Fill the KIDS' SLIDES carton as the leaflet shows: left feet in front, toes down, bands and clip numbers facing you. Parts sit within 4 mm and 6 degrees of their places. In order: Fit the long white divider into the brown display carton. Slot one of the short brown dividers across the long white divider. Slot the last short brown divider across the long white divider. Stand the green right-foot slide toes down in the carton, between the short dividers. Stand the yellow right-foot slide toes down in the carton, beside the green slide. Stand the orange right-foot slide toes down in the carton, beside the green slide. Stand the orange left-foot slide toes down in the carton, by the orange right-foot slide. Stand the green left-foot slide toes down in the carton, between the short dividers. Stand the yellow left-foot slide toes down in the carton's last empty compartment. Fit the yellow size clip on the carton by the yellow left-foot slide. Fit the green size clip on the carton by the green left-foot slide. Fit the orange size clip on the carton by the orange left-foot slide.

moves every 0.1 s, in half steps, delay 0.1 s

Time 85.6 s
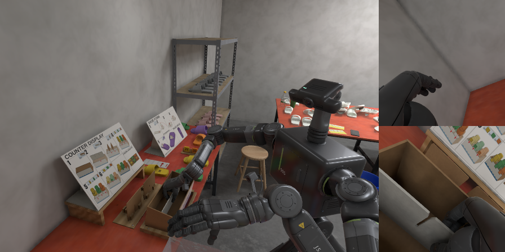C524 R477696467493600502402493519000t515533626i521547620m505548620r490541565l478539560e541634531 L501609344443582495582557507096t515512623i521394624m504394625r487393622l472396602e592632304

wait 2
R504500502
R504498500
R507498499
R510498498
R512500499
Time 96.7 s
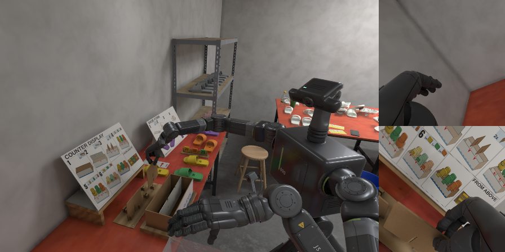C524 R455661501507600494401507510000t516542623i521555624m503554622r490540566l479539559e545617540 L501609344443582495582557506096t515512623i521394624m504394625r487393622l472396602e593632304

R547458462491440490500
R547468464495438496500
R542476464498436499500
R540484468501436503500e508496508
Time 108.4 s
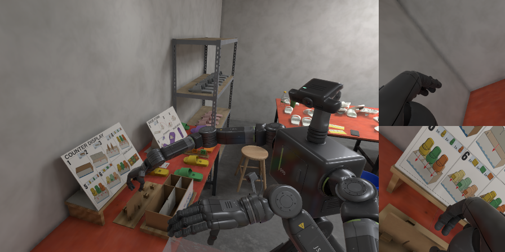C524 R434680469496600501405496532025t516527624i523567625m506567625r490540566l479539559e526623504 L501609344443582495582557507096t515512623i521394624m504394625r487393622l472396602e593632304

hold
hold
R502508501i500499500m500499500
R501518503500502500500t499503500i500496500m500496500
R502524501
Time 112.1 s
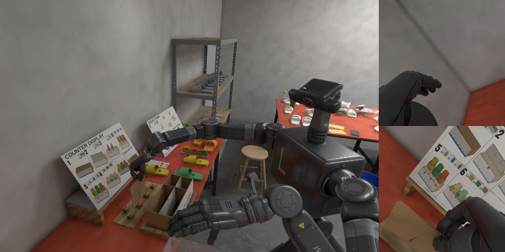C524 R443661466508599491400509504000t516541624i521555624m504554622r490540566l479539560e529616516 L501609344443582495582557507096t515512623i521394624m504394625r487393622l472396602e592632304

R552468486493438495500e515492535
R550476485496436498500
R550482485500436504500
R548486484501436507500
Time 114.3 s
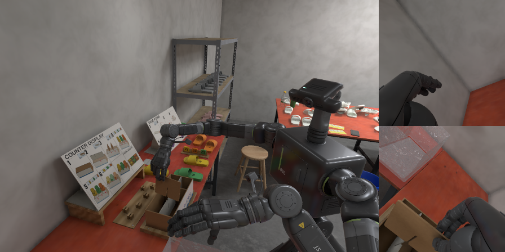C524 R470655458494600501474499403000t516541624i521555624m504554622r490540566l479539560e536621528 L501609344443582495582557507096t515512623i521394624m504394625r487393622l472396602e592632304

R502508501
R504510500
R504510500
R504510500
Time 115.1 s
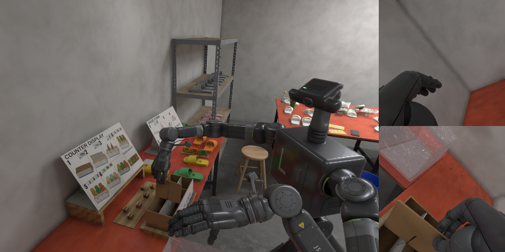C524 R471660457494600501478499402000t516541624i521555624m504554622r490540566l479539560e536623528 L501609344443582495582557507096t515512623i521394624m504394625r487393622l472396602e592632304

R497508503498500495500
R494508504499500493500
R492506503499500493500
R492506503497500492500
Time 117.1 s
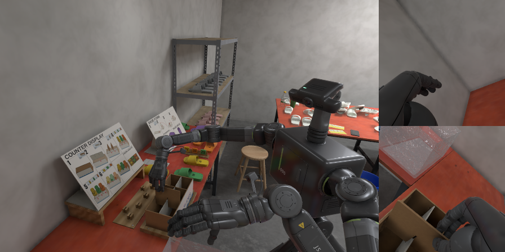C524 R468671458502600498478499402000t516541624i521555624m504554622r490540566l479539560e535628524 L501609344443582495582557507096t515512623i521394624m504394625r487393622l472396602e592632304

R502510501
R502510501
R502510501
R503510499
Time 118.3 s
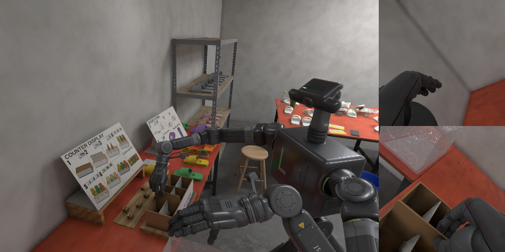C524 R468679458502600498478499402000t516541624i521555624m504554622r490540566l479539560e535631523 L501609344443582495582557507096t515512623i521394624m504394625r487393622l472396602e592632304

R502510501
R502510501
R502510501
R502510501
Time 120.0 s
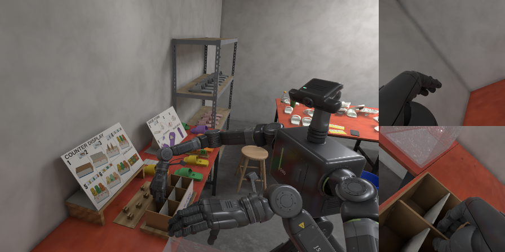C524 R468688458502600498478499402000t516541624i521555624m504554622r490540566l479539560e536635522 L501609344443582495582557507096t515512623i521394624m504394625r487393622l472396602e592632304

R502498501t500501500i500499500m500499500
R502492501t500499500i500501500m500501500
R502486501i500502500m500502500
R502476501t500499499i500503500m500503500
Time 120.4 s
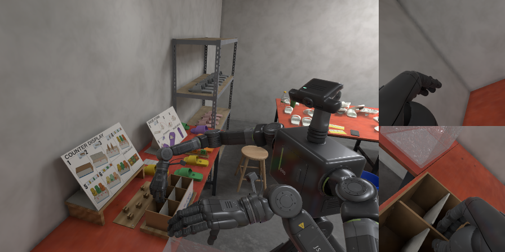C524 R469687458502600498478499402001t516539624i521556624m504555623r490540566l479539560e536634522 L501609344443582495582557507096t515512623i521394624m504394625r487393622l472396602e592632304

R503466503499502497500t500498499i500503500m500503500
R505456509502508495500t500490500i500508501m500509501
R508454517506514492500t500484501i501514501m501515502
R513458530510524487500t500480501i502519501m501520502
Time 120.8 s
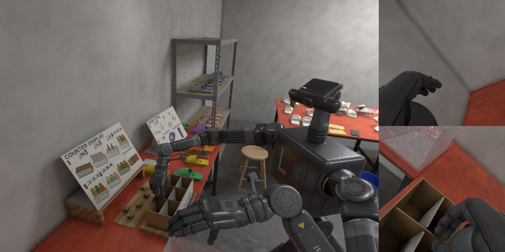C524 R469679460505600500473501404018t516531624i521565625m504564624r490540566l479539560e536631524 L501609344443582495582557507096t515512623i521394624m504394625r487393622l472396602e592632304

R517468540513536480500t499480500i502520500m502521501e508466527
R521476551515546476500t499481500i502519500m501520501
R524482559518552473500t500482500i501518500m501518501
R525486561520558474500t500487500i501511500m501511500
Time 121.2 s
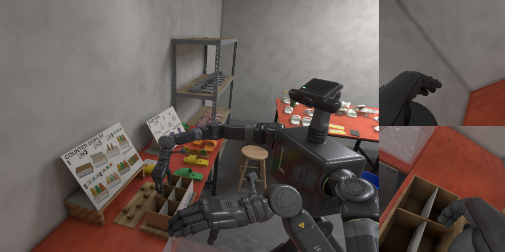C524 R474674470522597506447517417067t515508625i523589626m506589626r490540566l479539560e538625531 L501609344443582495582557507096t515512623i521394624m504394625r487393622l472396602e592632304

R524486561519560476500i500504500m501504500
R524486559518562479500
R524488559517562481500
R525492557519564482500
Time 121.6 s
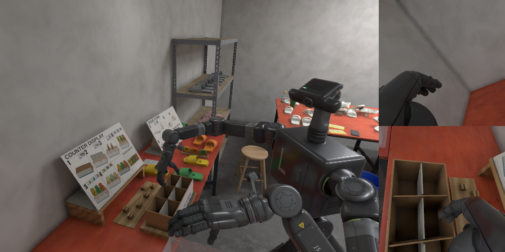C524 R479672482540592505422537450078t515500624i523594626m507593625r490540566l479539560e543621537 L501609344443582495582557507096t515512623i521394624m504394625r487393622l472396602e592632304

R523494556518564484500e521476527
R524496554519564487500e520480524
R526498555518564488500
R527502553519564491500
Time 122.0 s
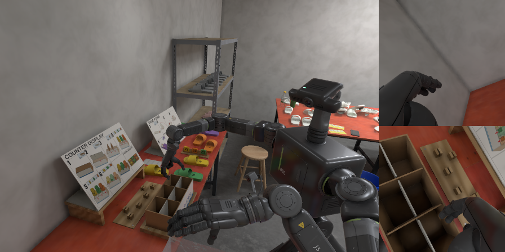C524 R484671493549587496413549494078t515500624i523593626m507593625r490540566l479539560e547617543 L501609344443582495582557507096t515512623i521394624m504394625r487393622l472396602e592632304

R527506553518564493500
R528508551519564495500
R530514550521566496500
R531518549521564498500
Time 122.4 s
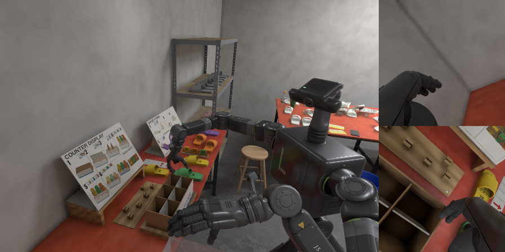C524 R490673504547587485423549540078t515500624i523593626m507593625r490540566l479539560e552617547 L501609344443582495582557507096t515512623i521394624m504394625r487393622l472396602e592632304

R531522549522564499500
R532526547523562502500e516498514
R535530546523562503500
R536532548524562506500
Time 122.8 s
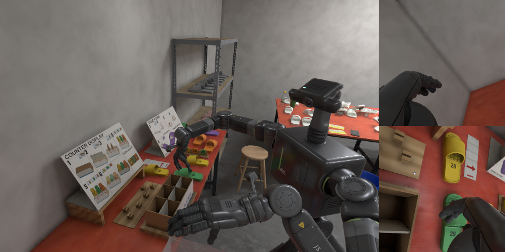C524 R496679514538590479449539576078t515500624i523593626m507593625r490540566l479539560e555617550 L501609344443582495582557506096t515512623i521394624m504394625r487393622l472396602e592632304

R537534549525564507500
R540536548527562512500
R541536546528560515500
R544538548528560517500
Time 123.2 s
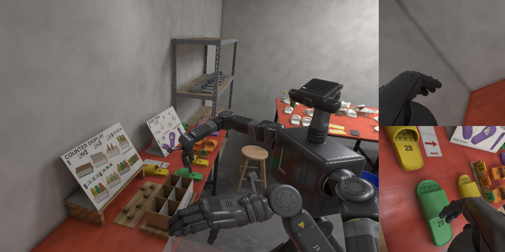C524 R503687524522596483486520597078t515500624i523593626m507593625r490540566l479539560e559619552 L501609344443582495582557506096t515512623i521394624m504394625r487393622l472396602e592632304

R543538547526556520500
R543536545525552522500
R539532541522546520500
R532524532516538518500
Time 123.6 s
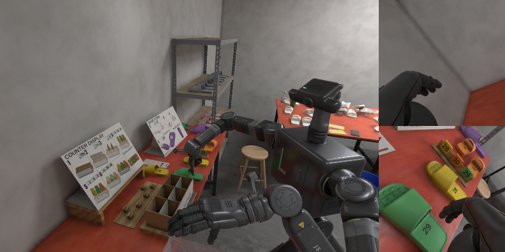C524 R511695534504600495521504598078t515500624i523593626m507593625r490540566l479539560e563621555 L501609344443582495582557506096t515512623i521394624m504394625r487393622l472396602e592632304

R523516521511526514500
R514508513508514508500
hold
hold
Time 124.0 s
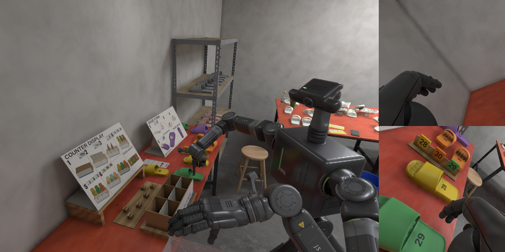C524 R514698537497600501533500594078t515500624i523593626m507593625r490540566l479539560e565622556 L501609344443582495582557506096t515512623i521394624m504394625r487393622l472396602e592632304

R501498498
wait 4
R499498497
hold
hold
hold
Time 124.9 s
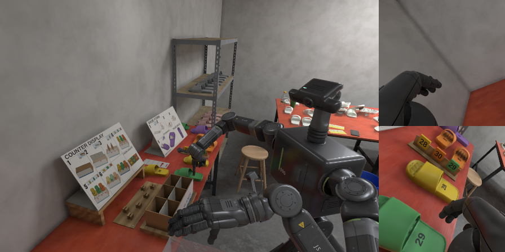C524 R513698537497600501533500594078t515500624i523593626m507593625r490540566l479539560e565622555 L501609344443582495582557506096t515512623i521394624m504394625r487393622l472396602e592632304

R503514499t500502500m500499500
R503532499t500507501i500497501m500497500r500500499l500500499e493504495
R504546500499502502500t500502500i501500500m500499500r499500500e489510491
R503548499t500499500i500499500r500500501l501500500
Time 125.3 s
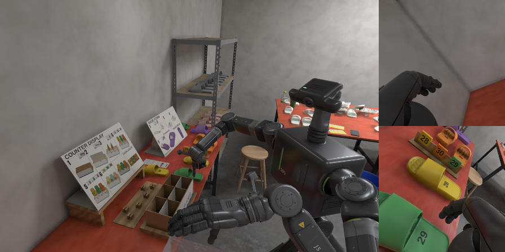C524 R514703537497600501533500594072t515504625i524592626m507591625r490540566l478539559e563623554 L501608344443582495582557507096t515512623i521394624m504394625r487393622l472396602e592632304

R503544499r500500501
R500530500
hold
R503502499
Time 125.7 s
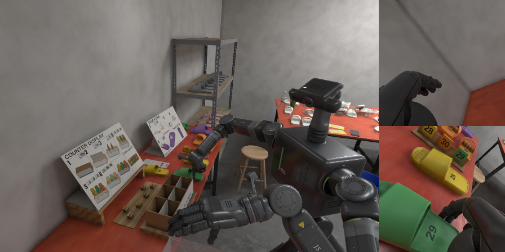C524 R514710537497600501534501594075t515501625i523592626m507592625r490540566l479539560e562626553 L501609344443582495582557506096t515512623i521394624m504394625r487393622l472396602e592632304

hold
hold
hold
R500498500t500504500i500497500m500495500
hold
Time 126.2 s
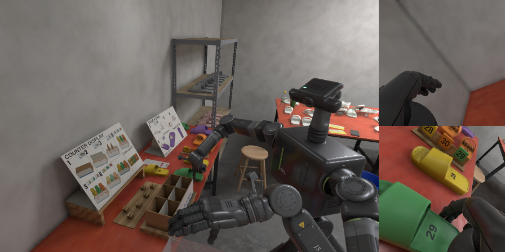C524 R514710537496600501534501594074t515502625i523591626m507591625r490540566l479539560e562626553 L501609344443582495582557506096t515512623i521394624m504394625r487393622l472396602e592632304

Rt500504500i500497500m500495500
Rt500504500i500497500m500495500
Rt500504500i500497500m500495500
Rt500504500i500497500m500495500
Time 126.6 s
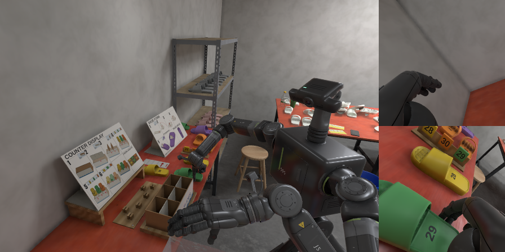C524 R514710537496600501534501594065t515506625i523587626m507585626r490540566l479539560e562626553 L501609344443582495582557506096t515512623i521394624m504394625r487393622l472396602e592632304

Rt500499500i500497500m500501500
Ri500497500m500501500
Rt500505500i500499500m500497499r500500499
Rt501518499i500494500m500491498r500500497l500500498
Rt502529496i499489499m499486497
Rt502530496i499487499m499485497r500500497l501500497
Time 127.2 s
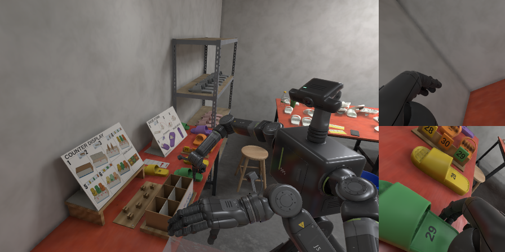C524 R514711537496600501534501594060t515509624i524585626m507584625r490540564l479539558e562626553 L501609344443582495582557506096t515512623i521394624m504394625r487393622l472396602e592632304

R502492501t502530495i499485499m499483497r500500497
R500480500i499484499m500482497r500500497l501500497
R495464496500496500500r500500497
R488452488502490501500t501527495m500485497r500500497l500500498
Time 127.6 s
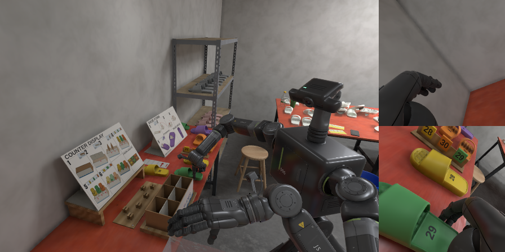C524 R513707537497600500533501594052t516513624i523581626m506579625r490540561l479539555e563625554 L501609344443582495582557506096t515512623i521394624m504394625r487393622l472396602e592632304

R477440479501480503500r500501497l500500498
R461434470500468504500
R447430461501456507500t501525495i500489498r500501498l500501498
R440428452504446511500
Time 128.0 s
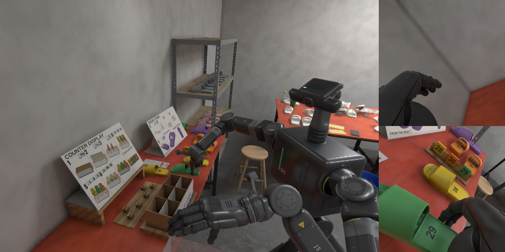C524 R506694531494600500512501599047t515516624i523579626m506578625r490541558l479540553e562622554 L501609344443582495582557506096t515512623i521394624m504394625r487393622l472396602e592632304

R438428447506440511500t501528494i499484497m500483496r500501498e485480494
R441430446506436511500e492476499
R448436449509434508500t502528493m499483496r499501499l500501499
R456440452514436508500
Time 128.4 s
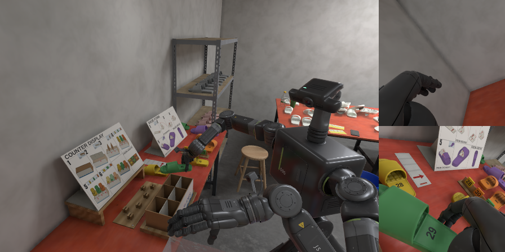C524 R493680521487599500468495595044t515517624i523577625m507575625r490542557l479541552e560618553 L501609344443582495582557507096t515512623i521394624m504394625r487393622l472396602e592632304

R462446453516436509500
R464450452520436509500m500486496r500502499
R470454454523438508500
R474456454526438509500
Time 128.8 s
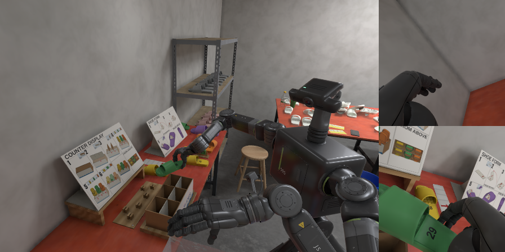C524 R485670511480598507430481569043t515517624i523576625m506575625r490543556l478541551e560616553 L501609344443582495582557506096t515512623i521394624m504394625r487393622l472396602e592632304

R480460456529440508500
R482462457533442510500e500490500
R484464458535444511500e500490500
R486466457536446512500e501490503
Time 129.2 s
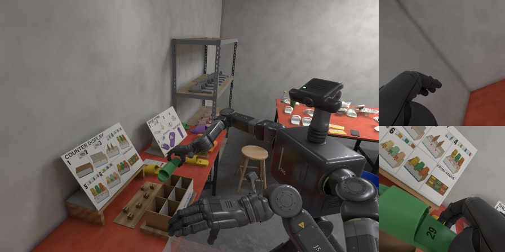C524 R480662503469593518411464529043t515518624i523576625m507575625r490543556l478541551e560614553 L501609344443582495582557507096t515512623i521394624m504394625r487393622l472396602e592632304

R488468458539448511500
R487468459542450514500
R488468458544452515500
R491472457546454516500
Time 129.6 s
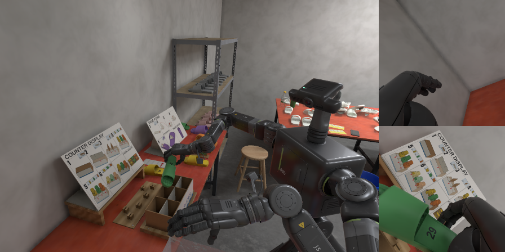C524 R477656494452582531412455484043t515518624i523576625m507575625r490543556l478541551e559613553 L501609344443582495582557507096t515512623i521394624m504394625r487393622l472396602e592632304

R491472457547456516500
R492474459548458519500
R492476459550460520500e490490493
R494478460551462523500
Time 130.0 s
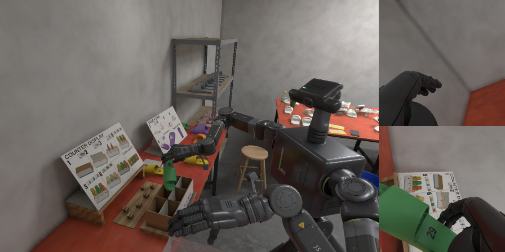C524 R474650486432562539429458443043t515518624i523576625m507575625r490543556l478541551e557612552 L501609344443582495582557507096t515512623i521394624m504394625r487393622l472396602e592632304

R494480460551466523500
R494484460553468523500
R491486461555470524500
R493488462554472526500
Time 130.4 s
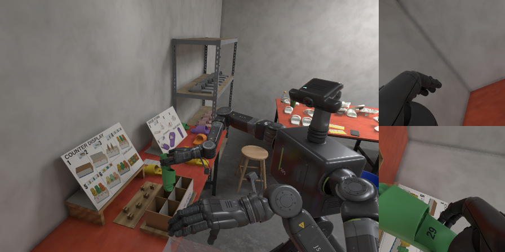C524 R471646478415534539451475416043t515518624i523576625m507575625r490543556l478541551e554612549 L501609344443582495582557507096t515512623i521394624m504394625r487393622l472396602e592632304

R494492464550476524500e483494488
R496496470545480522500e485494489
R496498479534484517500e488496488
R500504485521490511500
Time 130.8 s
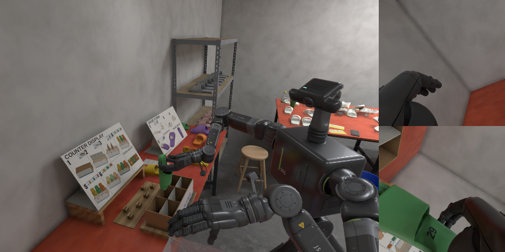C524 R470644471406508533467498406043t515518624i523576625m507575625r490543556l478541551e551611546 L501609344443582495582557507096t515512623i521394624m504394625r487393622l472396602e592632304

R501504494512494507500
R501500498
hold
hold
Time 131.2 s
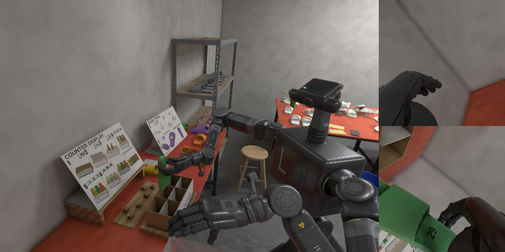C524 R469644470405504530470502405043t515518624i523576625m507575625r490543556l478541551e550612546 L501609344443582495582557507096t515512623i521394624m504394625r487393622l472396602e592632304

hold
hold
hold
R504498502
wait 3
Rr500497501
hold
Rr500497501
Rr500497502
Rl500501500
hold
hold
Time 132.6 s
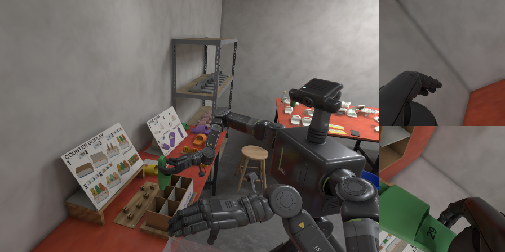C524 R470645470405504531470502405043t515518624i523576625m507575625r490538558l478542551e550612546 L501609344443582495582557507096t515512623i521394624m504394625r487393622l472396602e592632304

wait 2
R502506501500502500500
R500520500502504501500
R500536500502506501500
R501548498
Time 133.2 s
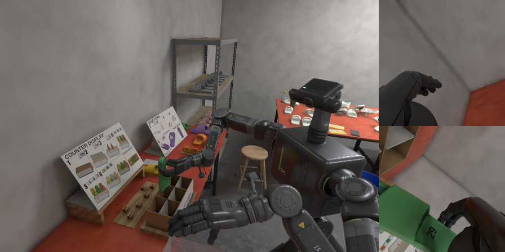C524 R469649470406503533467503406043t515518624i523576625m507575625r490538558l478542551e549614545 L501609344443582495582557507096t515512623i521394624m504394625r487393622l472396602e592632304

R500560500502502501500
R500570500e485530480
R502572501e485532478
R500570500499500502500e485532478
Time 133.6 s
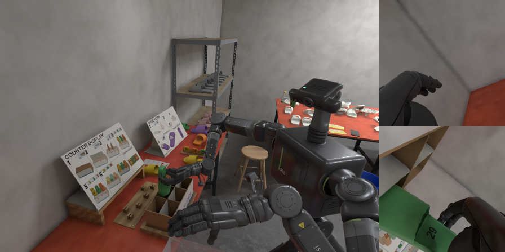C524 R469662470406503534466503406043t515518624i523576625m507575625r490538558l478542551e546620541 L501609344443582495582557507096t515512623i521394624m504394625r487393622l472396602e592632304

R500566500
R500554500
R502540501
R502526501
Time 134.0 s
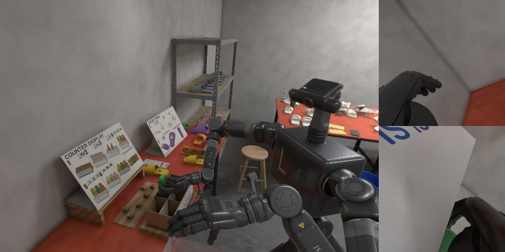C524 R469675470406502534466503406043t515518624i523576625m507575625r490538558l478542551e544626537 L501609344443582495582557507096t515512623i521394624m504394625r487393622l472396602e592632304

R502512501
R501506503
hold
hold
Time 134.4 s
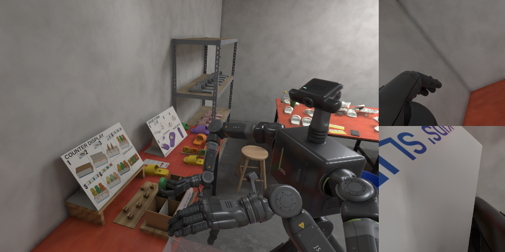C524 R469677470406502534466503406043t515518624i523576625m507575625r490538558l478542551e544628537 L501609344443582495582557507096t515512623i521394624m504394625r487393622l472396602e592632304

hold
Rt501514497i499493499m500493498
Rt501500500i500499500m500499500
Rt500499500i500501500m500501500
Rt500499500i500502500m500502500
Rt500500499i500502500m500502500
